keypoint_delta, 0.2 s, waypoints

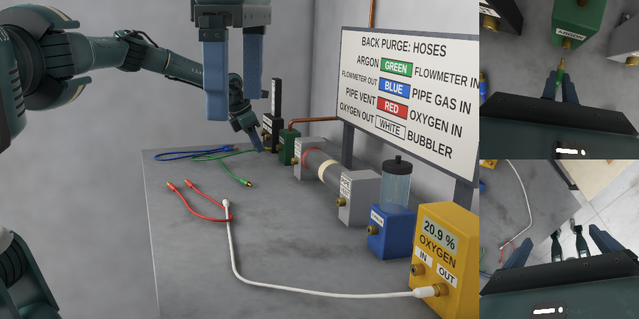R -3 87 485, 0 100 0, -30 0 -95, 110. L 55 382 1301, 41 91 9, 24 -1 -97, 13. Base. Camera 1288, 0 31 95, 100 0 0

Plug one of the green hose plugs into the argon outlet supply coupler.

R500500500 L501500500497499513503499488 B500500500
